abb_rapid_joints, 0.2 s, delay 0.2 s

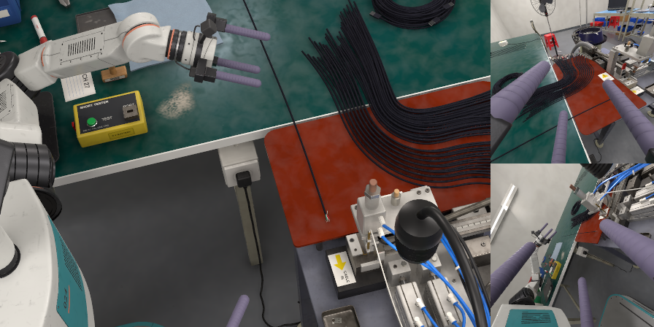R joints 146 111 57 143 111 50 -27, 441 -199 285, 52 83 -22, 82 -55 -17, 116. L joints 151 114 49 133 63 51 2, 573 382 241, 91 -32 -27, -31 -95 9, 97. Torso joints 598. Camera 428 -714 1531, 4 56 -83, 97 -21 -9
T_ROB_R: MoveAbsJ [146.4,110.6,57.4,143.1,110.7,50.1,-27.4], vmax, fine, tool0;
T_ROB_R: g_MoveTo 116.0;
T_ROB_L: MoveAbsJ [151.0,114.0,49.3,133.4,62.6,50.7,1.5], vmax, fine, tool0;
T_ROB_L: g_MoveTo 96.9;
Set_torso [598.0];

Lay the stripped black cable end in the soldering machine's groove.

T_ROB_R: MoveAbsJ [146.4,110.5,57.5,143.0,110.7,50.2,-27.3], vmax, fine, tool0;
T_ROB_L: MoveAbsJ [148.0,102.2,39.6,138.8,39.9,52.0,20.0], vmax, fine, tool0;
T_ROB_L: g_MoveTo 19.6;
